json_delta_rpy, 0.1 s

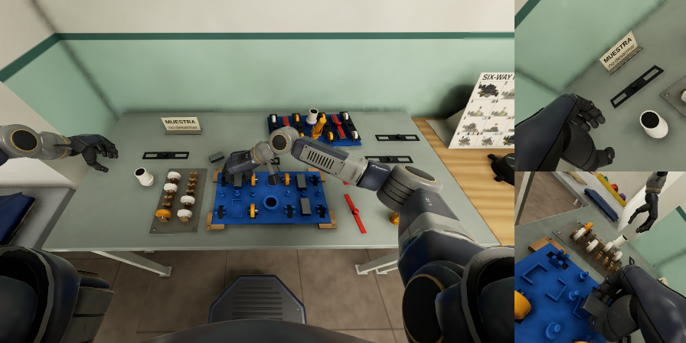R 461 72 886, 7 15 -99, -5 99 14, 23, tips 14 25 124, 21 63 125, 4 63 125, -13 62 122, -27 60 110. L 484 479 959, 0 0 -100, -100 4 0, 40, tips 15 -19 124, 21 -74 126, 4 -74 126, -13 -75 121, -27 -77 110. Base. Head 0 55. Camera 106 2 1447, 57 0 -82, 0 -100 0

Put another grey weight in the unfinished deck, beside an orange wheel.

{"right": {"position": {"x": -0.1, "y": -0.1, "z": -2.4}, "grip": 0.08}}
